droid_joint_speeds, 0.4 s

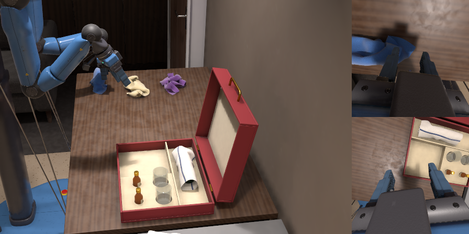R joints 3 -4 141 1 -110 -27, 440 -229 356, 47 -1 -88, 36 -91 20, 68. L joints 19 -12 106 -2 -92 -27, 351 320 109, 3 5 -100, -12 -99 -5, 43. Torso joints 843. Base. Camera 431 -1816 1172, 12 84 -53, 99 -13 1

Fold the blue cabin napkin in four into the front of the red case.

[0.00, 0.00, 0.00, 0.00, 0.00, 0.00, 0.28, -0.01, -0.04, -0.26, -0.01, 0.24, 0.70, 0.61, 0.000, 0.000, 0.000, 0.000]
